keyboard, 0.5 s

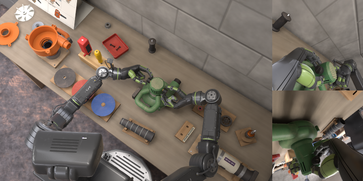R 83 1218 455, -79 0 61, -46 64 -61, 30, tips 15 25 124, 24 69 125, 6 69 125, -10 41 58, -22 40 52. L -3 1216 519, 79 -1 -61, -60 -24 -77, 31, tips 15 -23 124, 24 -69 125, 6 -69 125, -10 -41 58, -22 -41 52. Base. Camera 1363, -5 93 36, 100 5 0

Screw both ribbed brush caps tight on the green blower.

R> i41 l31 z2 middle 0 -1 0 ring 0 -1 5 little 0 1 3 L> d1 w1 k40 j31 index -1 2 0 middle 0 1 0 ring 0 1 6 little -1 1 4
